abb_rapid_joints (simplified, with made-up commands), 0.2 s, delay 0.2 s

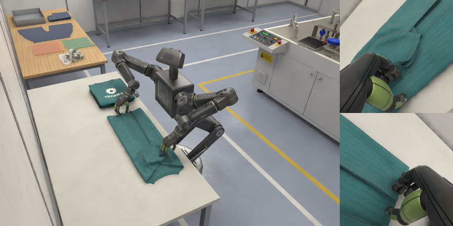R joints 118 38 -114 140 -116 77 -73, 366 -104 28, -3 1 -100, 100 0 -3, 34, tips 15 22 124, 21 71 126, 4 72 125, -12 72 121, -28 74 109. L joints 44 134 -59 138 110 -33 -3, 251 401 38, -10 0 -100, -98 19 10, 35, tips 15 -22 124, 21 -71 126, 4 -71 125, -12 -72 122, -28 -73 109. Torso joints 249. Base. Camera 888 1582 1274, -38 -72 -58, -89 46 2
T_ROB_R: MoveAbsJ [118.0,37.8,-113.6,139.9,-115.9,76.6,-73.3], v10, fine, tool0;
T_ROB_R: g_MoveTo 34.3;
T_ROB_R: Set_thumb [15.1,22.2,124.1];
T_ROB_R: Set_index [21.0,71.4,125.6];
T_ROB_R: Set_middle [4.0,71.7,125.0];
T_ROB_R: Set_ring [-12.4,72.0,121.4];
T_ROB_R: Set_little [-27.7,74.1,108.8];
T_ROB_L: MoveAbsJ [43.9,133.6,-58.5,138.5,109.7,-33.3,-2.6], v10, fine, tool0;
T_ROB_L: g_MoveTo 34.5;
T_ROB_L: Set_thumb [14.9,-21.9,124.2];
T_ROB_L: Set_index [21.1,-71.4,125.6];
T_ROB_L: Set_middle [4.1,-71.5,125.4];
T_ROB_L: Set_ring [-12.5,-72.1,121.5];
T_ROB_L: Set_little [-27.8,-73.4,109.5];
Set_torso [248.5];
Set_base [0.0,0.0,0.0];

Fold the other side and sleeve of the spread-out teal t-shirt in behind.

T_ROB_R: MoveAbsJ [118.7,38.3,-111.7,139.9,-107.7,76.0,-76.4], v50, fine, tool0;
T_ROB_R: Set_thumb [15.0,22.4,124.1];
T_ROB_R: Set_index [21.2,72.1,124.8];
T_ROB_R: Set_middle [4.1,72.0,124.9];
T_ROB_R: Set_ring [-12.0,71.4,121.1];
T_ROB_R: Set_little [-27.7,74.2,108.8];
T_ROB_L: MoveAbsJ [44.1,135.0,-56.3,137.4,114.7,-41.0,-5.3], v60, fine, tool0;
T_ROB_L: g_MoveTo 34.9;
T_ROB_L: Set_thumb [14.9,-21.3,123.8];
T_ROB_L: Set_index [21.0,-72.1,124.7];
T_ROB_L: Set_middle [4.0,-71.4,125.4];
T_ROB_L: Set_ring [-12.1,-72.2,121.2];
T_ROB_L: Set_little [-27.8,-73.6,109.5];
Set_base [-0.2,0.0,0.0];
